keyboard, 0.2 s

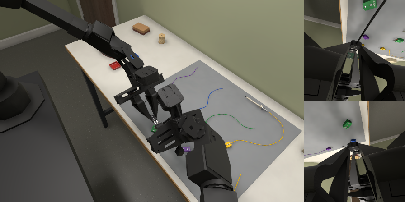R 19 471 286, -40 71 58, -83 -2 -55, 15. L -3 470 318, 41 71 -57, 82 0 58, 15. Camera 569, -1 78 63, 100 1 0

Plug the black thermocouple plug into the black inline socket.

R> a3 f1 x10 L> a1 f1 s3 x10
